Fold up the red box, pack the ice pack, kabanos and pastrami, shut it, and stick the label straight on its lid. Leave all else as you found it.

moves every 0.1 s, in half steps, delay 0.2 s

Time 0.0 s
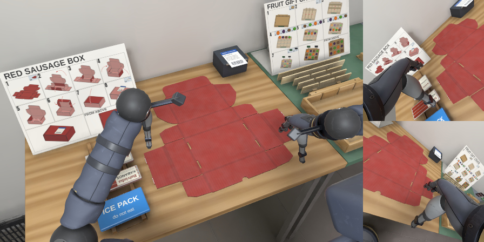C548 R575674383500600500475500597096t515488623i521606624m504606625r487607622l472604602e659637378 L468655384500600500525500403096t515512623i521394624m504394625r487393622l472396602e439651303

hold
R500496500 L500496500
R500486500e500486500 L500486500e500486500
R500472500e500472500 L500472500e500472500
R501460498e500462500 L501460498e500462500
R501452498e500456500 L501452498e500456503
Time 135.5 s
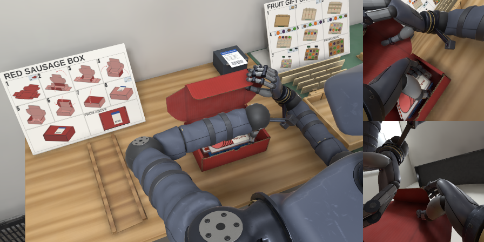C548 R547657433402481511513410459050t512515624i521581626m504580625r487580622l473582609e613684367 L550692407500600500490500400050t515486625i521421626m504421625r487420622l472418609e472643352

R506464487509500502500t501502500i500497499r500495500l500495500
R505458491498500499500t502515500i499495500m501497500
R501466496485500493500t503526497i499492499m501495499 Lt501502500
R501476498475500490500t503526495i499488499m500494499
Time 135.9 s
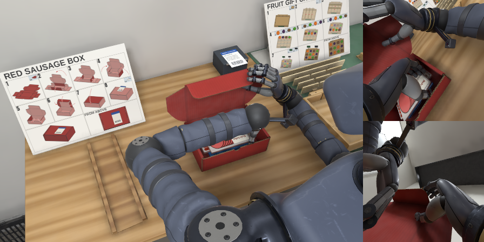C548 R548654432402481511513411457056t513508624i522579625m504580625r487579622l473581609e614684366 L550692408500600500490500400050t515486624i521421626m504421625r487420622l472418609e472643352

R500480500469500488500t500492500i500503500m500502500r500505500l499505500e530512478
R500486500469500488500t499483503i500507501m500504501
R503490500472500491500i500510501
R500494500482500494500i500503500l500501500
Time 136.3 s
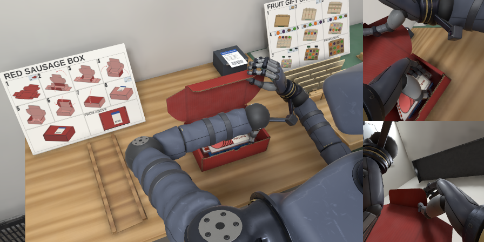C548 R548648431401491514505403475034t515526623i521575625m504576625r487578622l472580609e620687361 L550692408500600500490500400050t516486624i521421626m504421625r487420622l472418609e472643352

R500496500491500498500i500499500 Lt500501501
L500500500
Ri500499500
hold
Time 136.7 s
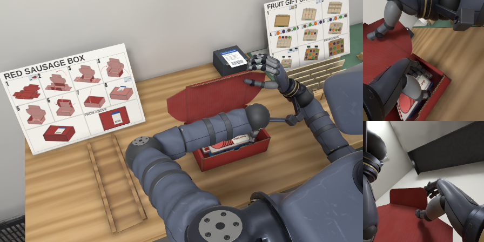C548 R548647432401497514502401487050t515515625i521580626m504579625r487580622l472582609e622688360 L550692407500600500490500400050t515487624i521421626m504421625r487420622l472418609e472643352

Lt500499500
R506500502 L500492500
R540500514 L497456508
R573500527500500497500 L490418513501498498500t500496500i500504500m500504500r500504500l500504500e490454513
R573500527495500491500 L474416500501496493500t500488500i500512500m500512500r500512500l500512500
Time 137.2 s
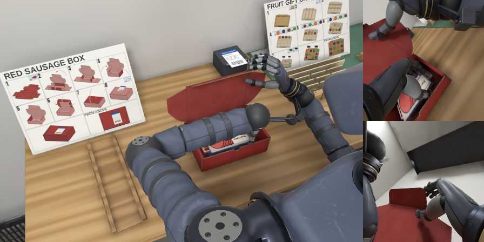C548 R549647432401496514502401487050t515514625i521579626m504579625r487580622l472582609e622688359 L550690408500600500490500400050t515486625i521421626m504421625r487420622l472418609e472643352

R556500519491502483500 L451432484500492484500t500498500i500502500m500502500r500506500l500506500
R536498513486504476500e569484506 L422450469500488474500t500489498i500506499m500503499r500506500l500506500
R522498507482504471500 L404464460501486470500t500496500i500504500m500504500r500503500l500503500
R519500508482502468500 L398474458500484467500t500495500m500505500
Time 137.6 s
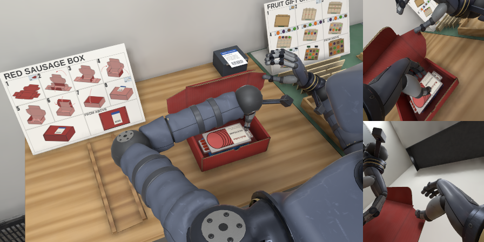C548 R564647437401506516492401492050t515514625i521579626m504579625r487580622l472582609e632685362 L543673407509600501495501400037t515480625i521427626m504427625r487429622l472427609e465636350

R521500509482502468500 L401474460502484466500m500504500e413498381
R523500510482504471500 L404476463503484467500t501487497i500507498m500503499e426488378
R522500507482504471500 L407476470502482468500t500499500i500501500m500501500
R519500508482504468500 L414480480504480470500i500499500
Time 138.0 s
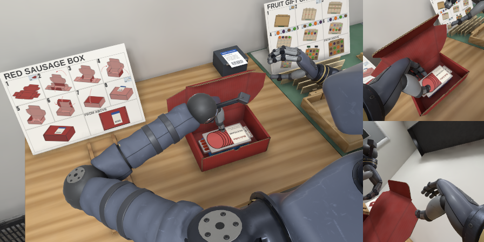C548 R569648439406532515469405507050t515514625i521579626m504579625r487580622l472582609e648679364 L521667398533594505508502400026t515474625i521433626m504432625r487432622l472430609e444636327

R520500510482502468500 L422482492507478472500
R521502512484502469500 L429486506508476473500
R520500510482504471500 L436488516509476476500
R518500509481504472500 L443490524510474477500
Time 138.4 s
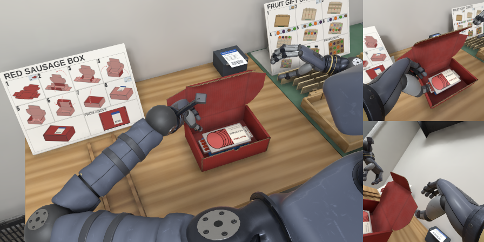C548 R574649441417555510448417520050t515514625i521579626m504579625r487580622l472582609e662668368 L503662395552584515524503403025t515473625i521433625m504433625r487432622l472430609e434634304

R515502510481506475500t500504500i500496500m500496500r500495500l500495500 L445492528511472476500
R513504510479510481500t500512500i500488500m500489500r500488500l500488500 L445494531513472477500
R507504508477512490500t501509499i500495500m500498500r500494500l500494500e522462507 L447492532512472479500
R501504506477516497500t500502500i500498500m500498500r500497499e520472500 L450492532512472479500
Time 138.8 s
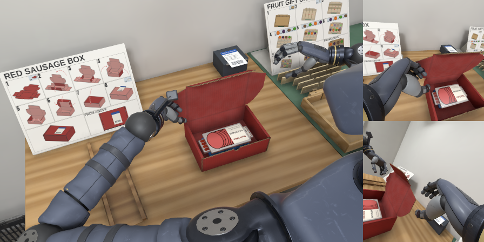C548 R578651443431572503434435536041t515519625i521575626m504574625r487575622l472576609e671653373 L489659403562570536546504411025t515473625i521433625m504433625r487432622l472430609e432635293

R499504504478520503500t500501500i500498500m500498500r500497500l500497500 L450492532512470479500
R495504503477522507500t501513497i500490498m500494499r500496500 L450492532512470479500
R495506503474522510500t500503500i500496500m500497500r500497500l500497500 L452494528512474479500
R495506503474522510500t500506499i500496500m500498500l500499500 L471496518507484488500e503510500
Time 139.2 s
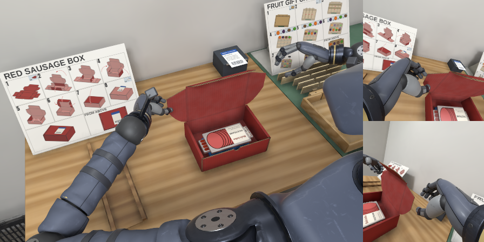C548 R578652444431572500439442554033t515523624i521571626m504571625r487570622l472572609e674649373 L479657410563557553563502422025t515473625i521433625m504433625r487432622l472430609e433637291

R493506505475524509500t501514496i500492498m500495499 L491498505501494496500
R493506505474524507500t500497501i500501500m500498500 L500498500
R493504502473524509500
R493506502474524510500
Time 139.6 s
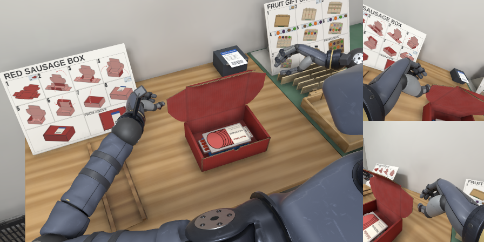C548 R576653445425566499457452576012t516537622i521561624m504566624r487568622l472570609e678644371 L474656413562550561570500429025t515473625i521433625m504433625r487432622l472430609e434640291

R493506502474522510500
R495506503474522510500t500499500
R495506503474524510500
R493504502474524510500
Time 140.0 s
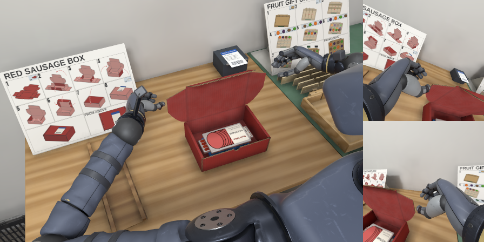C548 R575654446421561500472464589026t515526625i521567625m504567625r487568622l472570609e680640372 L474656413562550561570500429025t515473625i521433625m504433625r487432622l472430609e434640291

R492504504473524509500
R492506504474524507500
R493506505475524509500
R495506503477522510500
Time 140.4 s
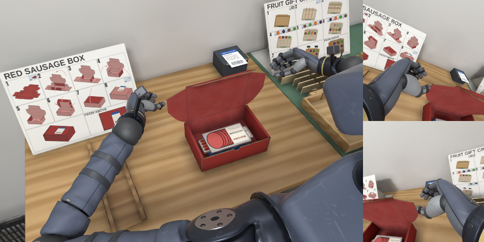C548 R573655447417555503491482598026t515526624i521567625m504567625r487568622l472570609e678643372 L474656413562550561570500429025t515473625i521433625m504433625r487432622l472430609e434640291

R496504502478520508500
R496502502485514506500
R497502500493506502500
hold
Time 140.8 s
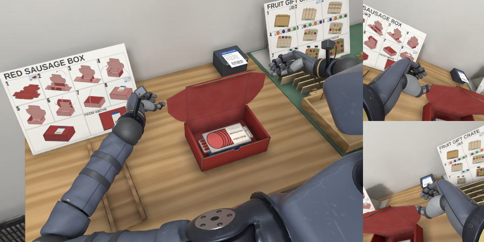C548 R572656448414550508508498600026t515526624i521567625m504567625r487568622l472570609e674650372 L474656413562550561570500429025t515473625i521433625m504433625r487432622l472430609e434640291

hold
R482506491500504500500 L521506506500496500500
R462512483500510500500e469536504 L540512514500492500500
R454514481500512500500 L545514517500490500500
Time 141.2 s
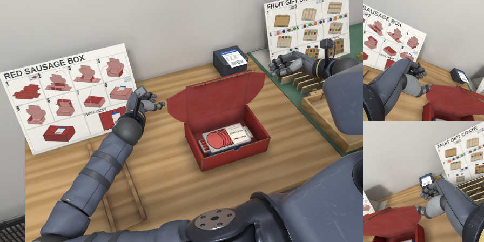C548 R571656448414550509510500600026t515526624i521567625m504567625r487568622l472570609e674651372 L475656413561550561571500429025t515473625i521433625m504433625r487432622l472430609e434640291

R455512483500512500500 L545512517502490501500
R458514479500510500500 L546514516500490500500
R462512480500512500500 L543512513500488500500
R474508487500520500500 L531508506500482500500
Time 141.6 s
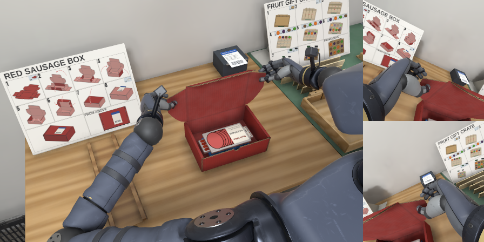C548 R562659444415550516519500598026t515526624i521567625m504567625r487568622l472570609e665661373 L485659417557550565576500434025t515473625i521433625m504433625r487432622l472430609e438649298

R486504492500526500500 L516502502500474500500
R492500494500528500500 L507500501500470500500e528530529
R495498493500528500500 L508500499500472500500l501501500
R497500495500526500500 L507498501500474500500
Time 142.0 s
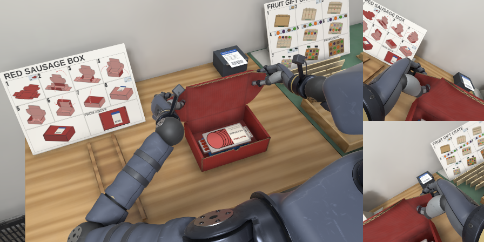C548 R557661442419550529534500594026t515526624i521567625m504567625r487568622l472571609e654670371 L489661419545550574585500448025t515473625i521433625m504433625r487432622l472429609e445658305

R497500498500522500500l501498500 L507500501500478500500
R497500498500520500500e466514501 L507500501500480500500
R495500496500520500500l501497500 L507500498500480500500l501503499
R497500490500522500500l501496500 L509500495500478500500
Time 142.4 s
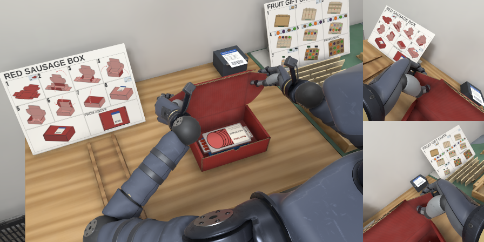C548 R557660442426550544551500586026t515526624i521567625m504567625r487568622l472572609e645676370 L490660419531550581594500465026t515474625i521433625m504433625r487432622l472428610e451663311

R500500484500524500500 L511500489500476500500t501500499l501504499
R499500479500520500500r500499500 L514500483500480500500r500502499
R500500477500512500500 L515500481500488500500e516508512
R497498475r500497499l501497499 L518500481e509504505
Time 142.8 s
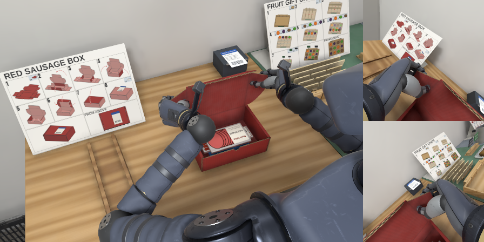C548 R557660439435550558566500575026t515526624i521567625m504567625r487570622l472570610e635681369 L491660416515550585598500483026t515474624i521433625m504433625r487430622l472430609e459668317

R495498473l502497499 L522498482r500503499l502503500e509506502
R492500471 L525498484t500498500i500502500m500501500r500502500l501501500e509506505
R488500470r501495499l503495499 L528500487t500494499i500504499m500502499r500502499l501501500e511506506
R484500469499498502500l504493499 L533500488t501490498i500505499m500503499l502501500e514508508
